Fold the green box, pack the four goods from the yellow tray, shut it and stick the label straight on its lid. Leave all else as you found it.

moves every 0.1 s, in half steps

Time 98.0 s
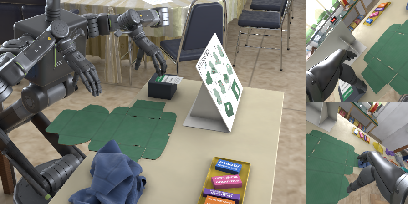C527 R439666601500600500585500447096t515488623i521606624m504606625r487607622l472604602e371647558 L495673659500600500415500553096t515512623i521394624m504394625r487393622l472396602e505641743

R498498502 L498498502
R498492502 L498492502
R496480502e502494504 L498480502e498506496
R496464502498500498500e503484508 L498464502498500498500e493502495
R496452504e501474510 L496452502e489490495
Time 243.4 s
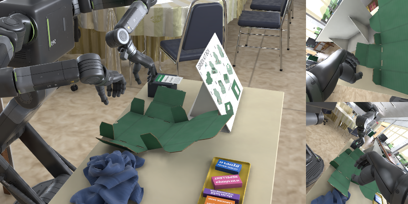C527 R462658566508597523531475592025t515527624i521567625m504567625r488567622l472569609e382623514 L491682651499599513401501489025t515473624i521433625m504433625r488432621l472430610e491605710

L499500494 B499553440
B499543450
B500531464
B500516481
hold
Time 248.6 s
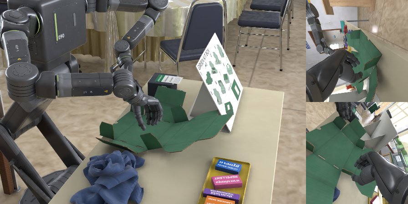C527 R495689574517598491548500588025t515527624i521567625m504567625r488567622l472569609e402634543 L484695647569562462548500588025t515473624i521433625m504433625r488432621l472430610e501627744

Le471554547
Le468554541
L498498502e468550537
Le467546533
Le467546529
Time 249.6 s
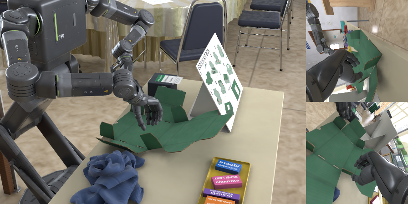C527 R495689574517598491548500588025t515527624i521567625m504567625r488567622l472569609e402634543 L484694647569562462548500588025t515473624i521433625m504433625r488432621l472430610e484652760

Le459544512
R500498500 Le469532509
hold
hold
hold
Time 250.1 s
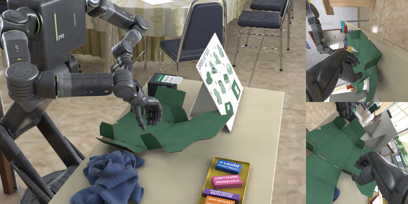C527 R495689574517598491548500588025t515527624i521567625m504567625r488567622l472569609e402634543 L484694647569562462548500588025t515473624i521433625m504433625r488432621l472430610e478659762

R498516500t500501500m500499500r500499500l500499500 L498514500498500498500t500499500i500501500r500501500l500501500
R498534500t501509498i500496499m500497499r500497500l500497500 L498528502t500491498i500505499m500502500r500503500l500503500
R498542500t500503500i500497500m500497500 L498534502498500498500t500497500i500503500m500503500
R500540500498500500500t501509498i500496499m500497499r500497500l500496500 L498534502498500496500t501491498i500505499r500504500l501504500
R500540500t500497502i500501501m500499501 L498534502t500503501i500500501r500501500
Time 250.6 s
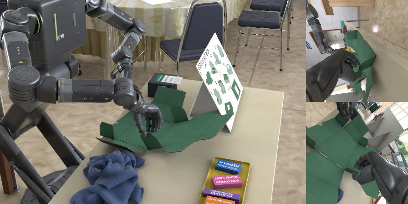C527 R495697574517598490548500588016t515532623i521563625m504564625r488564622l472566609e402638544 L484701647570560461548500588016t515468623i521437625m504436625r488436621l472434610e474662763

R500538502t500499500i500501500m500499500 L498532500500500496500t500499500i500502500r500502500
R500524500t501513496i500493498m500496499r500499500 L498518500t501487496i500508498m500504499
Rt500500501i500499500m500499500 L498506502t500501500i500502499m500500501
Rt500503499i500499500m500499500 Lt501492497i500506498m500503499
Rt501510496i500495499m500496499r500495500l500496500 Lt502484494i499510497m500506498r500505500l500505500
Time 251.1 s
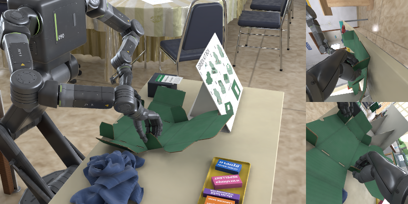C527 R495703574517598490548501588011t516536623i521561624m504561625r488563622l472564609e403641545 L484706647571558461548500588008t516463622i521442624m504438625r488438621l473435610e472664763

Rt499500501i500498501m500496500l500494500 L500498500t504469484i499518493m500510496
Rm500496501r500495500l500494500 Li499517493
Rt500499501i500501500m501500500r500498500l500498500 Lt504475486i499520491m501507497r500504500l500504499
Rt502520492i499489496m500494498r500496500l500497500 Li500521491m501508497r500505498
Rt505535482i499481492m500490495r500496500l500497500 Lt504475486i498521490m501509497r500506498l500503500
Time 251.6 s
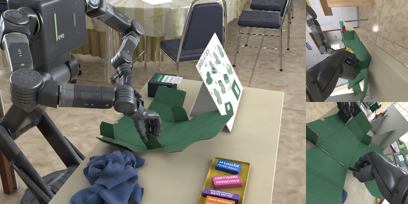C527 R495703574517598490548501588001t516541622i521557624m504557625r488557622l472558610e403640545 L484705647571558461549500587000t517456620i523444624m505443623r488443622l473443609e472664762

Rt499495501i500504501m500501500r500498499l500496500 Lt503473485i497521490m500509497l500502500
Rt501508497i500497499m501497499r500495498l500500499 Li500522490r501503499l500502500
Rt503522488i500489495m501493496r501493497l500501500 Lt504471484l500502500
Rt505533481i500483492m501490495
Rt505531482
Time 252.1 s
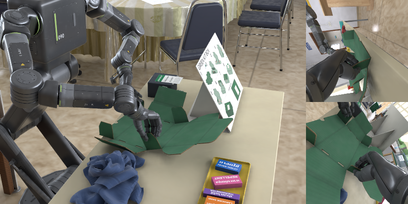C527 R495703574517598490548501588000t516543622i521556624m504556624r487556622l472556609e403641545 L484706647571558461549500587000t516456621i520444625m504444624r488445621l472445609e472664763

Rm500490496
R498498500i497483493 L500500502i499523489
R490498499500506500500 L502500502500504500500
R482498498500510500500i497483492 L506500503500510500500
R478498498500512500500 L509500505500512500500
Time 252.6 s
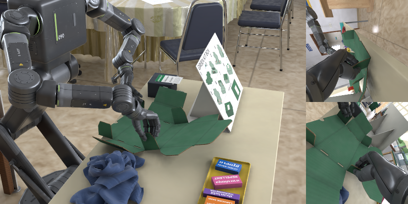C527 R494702574517598490550501587000t516544622i520556624m504556625r488556622l472556610e401640544 L485706647570558459551500586000t516456621i520444625m504444624r488445621l472446609e473662763

R480498500500512500500 L509500505500510500500
R486498499500508500500 L506500503500506500500
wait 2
Li499524488m500508496r500501500
hold
R500498500 L500498502502500502500
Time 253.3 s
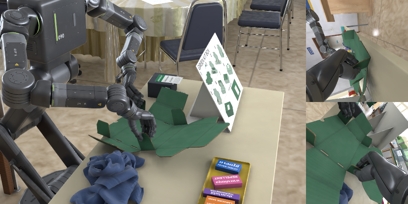C527 R490703574516598489555500583000t515544622i516556624m504556625r488556622l472556610e398640543 L486706647567558454556500583000t516456621i521444625m504444624r488445621l472446609e476659764

R500500502500504500500 L502498496509502511500
R500502502500506500500t504530483i503483492m501490495r501493497 L503496492516504522500
R498502502500506500500 L505492489521502530500
L507490489524500534500
R498502500500502498500 L507492485524500534500
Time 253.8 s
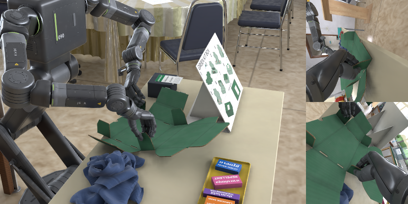C527 R490703574516598489558500582000t515544622i516555623m504556625r488556622l472556610e397640543 L486705646553576462558500582000t516457622i521445625m504445623r488445621l472446609e487650757

R496502502498500496500 L508492483524500534500
R494502503495500494500 L513494485524500534500
R494502503495500492500 L517496486524500534500
R494502503493502491500t504529483i503482491e487492493 L517496486524498536500
R492502505493502491500 L519496486524498536500
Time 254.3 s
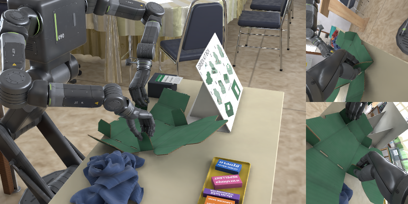C527 R490703575521596485558500582000t516545621i520556624m504556625r488555622l472556610e395639542 L489704643528594480558500581000t516457622i521446625m504445623r488444622l472446609e498638745

R491502507491500487500 L520496484524500536500
R489504507490500485500i493486494r500495498 L524500481524500534500
R489506507488500483500 L526502479521498530500
R489506509486500481500i493484493 L526504479519498526500
R487504511486498479500t503527485i498480491r501495498 L526506479512498517500
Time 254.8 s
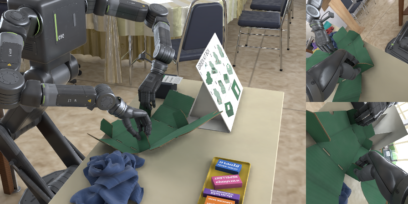C527 R488703575534590475558501581000t516546621i520558625m504556625r487554621l472556610e389639541 L494704639500600500558500581000t516457622i521447624m504444624r488442622l472446609e502637731

R485502514486498479500t503526485i499478489m501490494 L526512481
R485504514484500478500 L524520483i498520489r500506498
R485508516483500476500t499527484i492480490m500492496r500498499 L524528483
R487508515483498476500 L524534483m501511495r501508497
R489506515485498475500 L521538488t505471483i497518491r501507497
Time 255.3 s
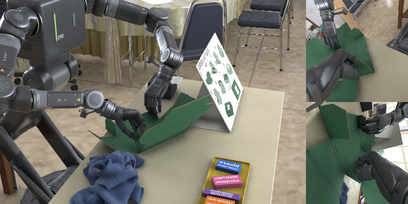C527 R485704577552576462558501581000t518545621i525558625m504554624r488551620l472556610e380645542 L500707635497600502558500581000t515456621i523446624m504441625r487443622l472446609e502640724

R495502513490498485500t500527485i495478489r500499500 L513536493
L510532497
hold
R505502508502498500500i497477488r500501500
R505500508
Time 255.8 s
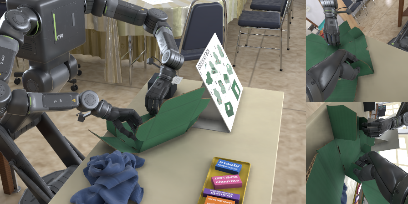C527 R484704577557570458558501581000t517545621i522558625m504554624r487552621l472556610e377649543 L500708634498600502559499581000t515455620i524444624m504441625r488449619l472446609e502640723

hold
Rt501526485r501496499 L508526497
L508512499
L504498504e501496508
R499496512507500505500r500500499 L493498515496500500500e500494522
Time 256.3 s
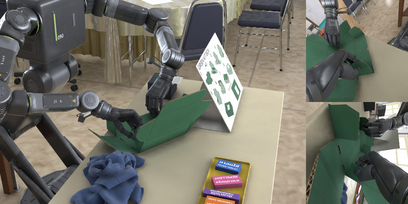C527 R484705577557570458558501581000t517545621i522558625m504554624r488551621l472556610e377649543 L501707634498600503558499581000t515455620i523445624m504440626r488449619l472446609e503639723

R496492519511502511500 L483500528494502499500
R494490521511502513500 L474500537494502497500
R496490519511500513500t500525486r500496499 L470500537493502495500
R501490512511498513500 L467498533493500495500
R506492503511498513500 L469498529493496495500
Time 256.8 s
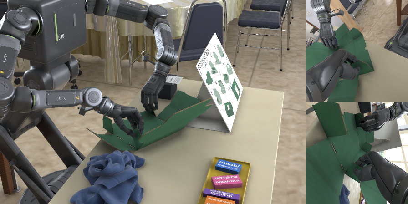C527 R484704581549580465559499581000t517546621i522558625m504555625r487553621l472556610e381645542 L495707642502600498560500580000t515454620i523445625m504440626r488450619l472446609e501638734

R512494497509496513500i498477488m501491495r501499499 L468498523493494495500
R515494492509494513500 L470498517495494494500
R519494486510494515500 L471500513497496492500t504474485i496521490m501513494
R518492482508496515500r501493497e532470495 L473500509497496492500
R518492480507498513500e532476499 L477500506497498492500
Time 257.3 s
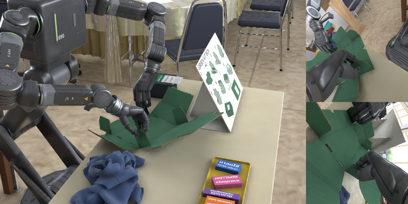C527 R487703579539589474555500583000t515545621i519557624m504556625r488555622l472556610e388639540 L488706646509599494555500583000t516453620i522444625m505441626r488450619l472446609e500637742

R518492482505500512500e528484501 L478498504495500494500
R513494489503500508500t502526486i500480490 L484500504i497523489r500499501
hold
hold
hold
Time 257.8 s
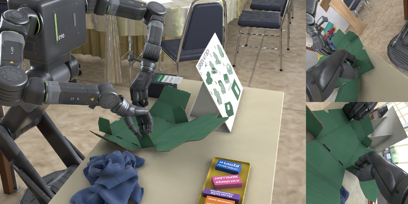C527 R489702577533592478555500584000t516544622i523556624m505556625r488555622l472556610e392636541 L486706646511599492555501584000t516453620i522443625m505441626r488451619l472446609e499637743

hold
hold
R498496496t500516493i498489496m500495497r500496498 L496500502t502485493i498513495m500507497r500499501
R495494492t500502500i500499500m500499500r500499500 L496500500t500499500i500501500m500501500r500499500e504494496
Rt500499500i500501500m500501500r500501500l500501500 L496500500500502498500t500501500i500499500m500499500l500499500
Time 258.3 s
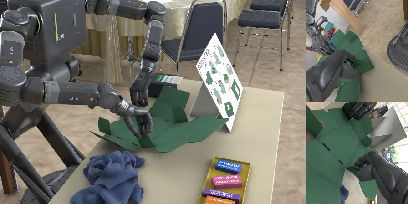C527 R489701576533591477555501584000t516541623i523556624m505556625r488555622l472556610e392636540 L486706646511599492555501584000t516454621i522441626m505440626r488451619l472446609e500637743

Rt500499499i500502500m500502500r500502500l500502500 Lt500501500i500499500m500499500r500498500l500498500
Rt500499499i500502500m500502500r500503500l500503500 Lt499502499i500499499m500499499r500497500l500497500
R498492504500500502500t500502499i500500499m500500499r501500500l500501500 L498498502498500498500t500500499i500501499m500501499r500499500l500499500
R497458512505502508500t499495500i500505500m500505500r500505500l500506500 L501498506491502487500t499507500i500496499m500495499r500492501l500494500
R498426524511502513500t499494501m500504500r500507500l500507500 L501498510483502474500t499510503m500496500r500489501l500493500
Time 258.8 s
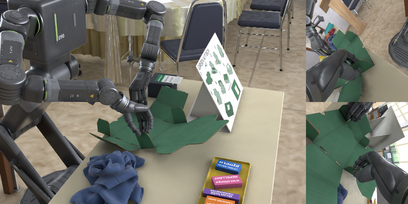C527 R489699577531592478555501583004t516540622i523559623m505559625r488558622l472560610e392635540 L486706646515598489556501583003t516457620i522440625m505438625r488448619l472442609e499637744

R501434554514504517500t499489502i499509502m500508501r500509499l500507500 L499498512479504468500t499512504i499496500r500488502l500493500
R506466584512504521500i499505501m500504500r500505499l500505500 L499498512479504468500m500501500l500494500
R510490599512502521500t500493501i498504501m500504500r500504500l500504500e566500519 L503498512479504470500t500505502
R512508597512502519500i499501500e565506524 L503500512479504470500m499501500l500498500
R508538580514504519500 L503500512477504468500i500501500
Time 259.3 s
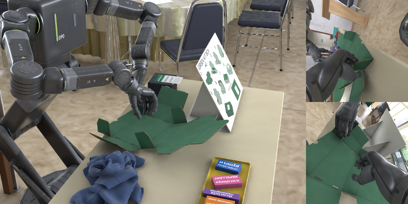C527 R491692599513599490558500582024t515528624i521567625m505566625r488567622l472569610e405633543 L488706648543585469559501581018t515470624i521436625m504436625r488436621l472433609e493641754

R506566556514504519500t500498500m499501500l500501500 L501500510479504470500
R503588528514504519500 L499500506486502479500
R501592508512502517500 Lt500499500i500501500m500502500r500501500l500502500
R500568498507502509500 L500498498t500495499
R500540498 Lt500499500
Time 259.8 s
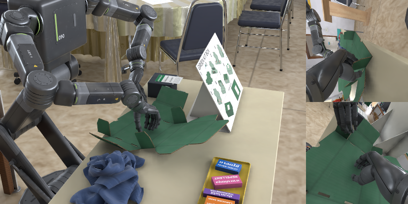C527 R491712605499600500560501580026t515526624i521567625m504567625r488567622l472570610e412644550 L488706649552576461560500580014t515467624i521437625m504438625r488437621l472435609e488646760

R498524500
R498520500
R496514500
hold
Rt500501500
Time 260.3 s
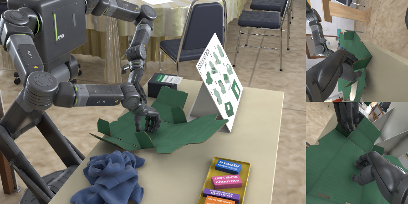C527 R491713605500600499560501580027t515525624i521566625m504567625r488567622l472570610e412646551 L488706649552576461560500580015t515468624i521437625m504438625r488437621l472435609e488645760

Rt500505499i500499500m501499500
Rt501510498i500497499m501498499
Rt501513497i499496499m500497499 L500498500
L502498500
hold
Rt501505499 L502500500
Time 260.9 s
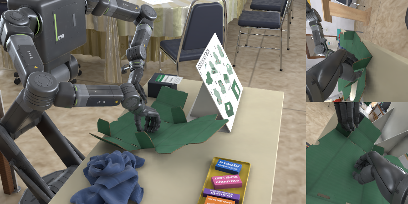C527 R491714605500600500560500580011t516536622i520561623m504563623r488567622l472570610e412646551 L488706649552576461560500580015t515468624i521437625m504438625r488437621l472435609e488645760

Rt500499501i501502501m500502501
Rt499496502i501503502m500503502
Rt499494502i500504502
Rt499492502i500505502m500504501 L494500499
L486498499502498500500
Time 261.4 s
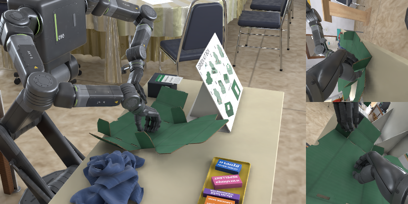C527 R492714605500600500560500580012t516536622i521561624m504564624r488567622l472570610e412646551 L488706649552576461560500580015t515468624i521437625m504438625r488437621l472435609e488646760

Rt499492502 L484498500502496502500t500495500i500504500m500505500r500504500l500505500
Ri500506502m500502501
L498498498t500495500i500504500m500506500r500504500l500505500
Lt500495500i500504500m500506500r500504500l500505500
Lt500495500i500504500m500506500r500504500l500505500
